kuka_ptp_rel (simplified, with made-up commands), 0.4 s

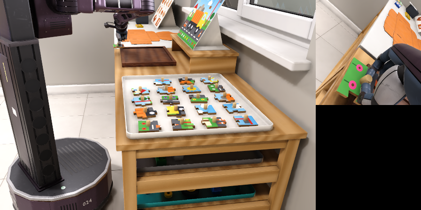R joints 87 21 -108 104 54 -40 47, 469 87 788, 1 4 -100, 58 81 4, 2, tips 14 27 91, 16 47 92, 5 37 55, -8 35 48, -18 34 44. Torso joints 556. Base. Camera -445 -1206 1161, 62 65 -43, 73 -68 2

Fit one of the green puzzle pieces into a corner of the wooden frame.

PTP_REL {A1 -0.72, A2 -0.26, A3 0.34, A4 0.01, A5 -1.47, A6 -0.90, A7 1.64}
GRIP(6.5)
SET_thumb({thumb_x 0.0, thumb_y -7.7, thumb_z 1.6})
SET_index({index_x -1.6, index_y 7.8, index_z 2.2})
